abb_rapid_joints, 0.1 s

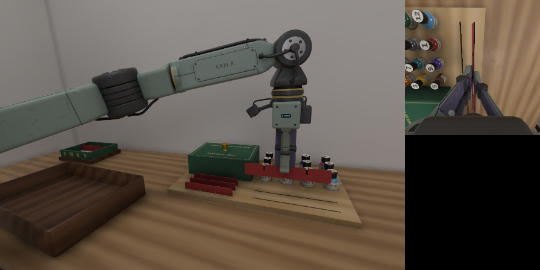R joints 30 104 91 49 -101 -98 16, 608 -550 111, 1 0 -100, -99 10 -1, 2. Torso joints 612. Base. Camera 143 -510 293, 92 31 -23, 31 -95 -6
MoveAbsJ [29.9,103.8,90.5,49.4,-100.7,-98.2,15.7], vmax, fine, tool0;
g_MoveTo 2.3;
Set_torso [612.2];
Set_base [0.0,0.0,0.0];

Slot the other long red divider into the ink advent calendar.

MoveAbsJ [19.9,105.8,89.0,61.3,-103.5,-98.4,13.5], vmax, fine, tool0;
g_MoveTo 0.0;
Set_torso [613.3];
Set_base [0.1,0.1,0.0];
